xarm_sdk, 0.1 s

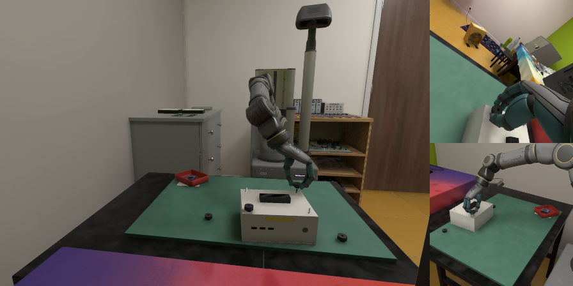R 563 38 772, 0 0 -100, 31 95 0, 14, tips 13 25 104, 20 53 105, 5 52 105. Base. Camera 1182 -65 1010, -96 -19 -21, -20 98 0
arm.set_servo_cartesian([562.6, 38.4, 772.3, 180.0, -0.1, 162.1])
arm.set_gripper_position(153)
arm.move_thumb(12.9, 25.4, 104.1)
arm.move_index(20.1, 52.6, 105.2)
arm.move_middle(5.2, 52.3, 104.8)
base.move(0.0, 0.0, 0.0)

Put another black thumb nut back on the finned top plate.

arm.set_servo_cartesian([562.8, 37.7, 766.4, 179.6, 0.1, 162.1])
arm.set_gripper_position(4)
arm.move_thumb(14.1, 33.8, 101.3)
arm.move_index(19.1, 48.8, 104.0)
arm.move_middle(4.8, 47.8, 103.1)
base.move(0.0, -0.1, 0.0)
